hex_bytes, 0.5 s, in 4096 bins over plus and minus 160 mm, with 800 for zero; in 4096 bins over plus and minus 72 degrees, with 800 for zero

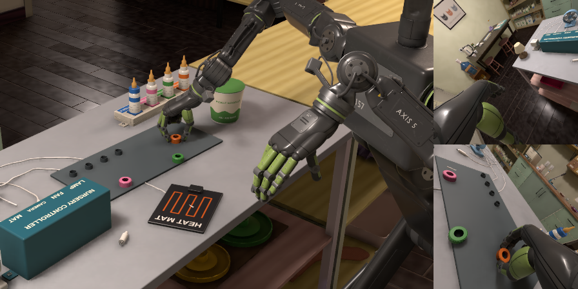R -75 959 1773, -1 100 0, -100 -1 4, 24, tips 15 28 124, 24 67 125, 7 68 125, -10 40 64, -21 39 58. L 147 654 1060, 0 100 0, 90 0 43, 96, tips 15 12 123, 21 -106 124, 4 -106 125, -13 -107 122, -28 -104 102. Base. Camera 1840, 2 48 88, 100 -4 0

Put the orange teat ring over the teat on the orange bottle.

59E8185C98037FF763E7A7F980E7FD7FA7EC7F37F67EF7FE8017FD7C98068067CF800800800800800800000800800800800800800800800800800800800800800800800800800
